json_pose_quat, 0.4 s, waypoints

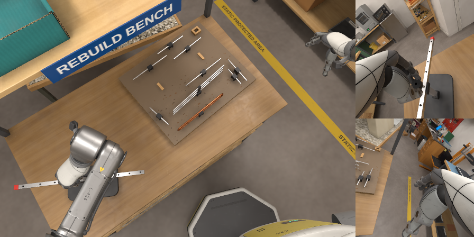R 632 -296 276, 0 0 -100, 100 0 0, 104, tips 9 -10 133, 25 112 135, 7 113 135, -11 113 131. L 433 593 206, 0 0 -100, 49 -87 0, 17, tips 16 -33 134, 26 -64 135, 7 -68 135, -11 -46 60. Base. Camera 272 295 1098, 29 -7 -95, -23 -97 0
{"right": {"position": [0.632, -0.296, 0.276], "rotation": [0.001, -0.707, -0.707, 0.001], "gripper": 0.104, "thumb": [0.009, -0.010, 0.133], "index": [0.025, 0.112, 0.135], "middle": [0.007, 0.113, 0.135], "ring": [-0.011, 0.113, 0.131]}, "left": {"position": [0.433, 0.593, 0.206], "rotation": [0.002, 0.967, 0.254, 0.001], "gripper": 0.017, "thumb": [0.016, -0.033, 0.134], "index": [0.026, -0.064, 0.135], "middle": [0.007, -0.068, 0.135], "ring": [-0.011, -0.046, 0.060]}, "base": [0.000, 0.000, 0.000]}

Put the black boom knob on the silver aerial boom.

{"right": {"position": [0.632, -0.297, 0.275]}, "left": {"position": [0.423, 0.605, 0.176], "rotation": [0.002, 0.962, 0.274, 0.001], "gripper": 0.003, "thumb": [0.014, -0.053, 0.128], "index": [0.025, -0.057, 0.133], "middle": [0.006, -0.056, 0.130], "ring": [-0.011, -0.045, 0.061]}, "base": [-0.001, 0.001, 0.000]}
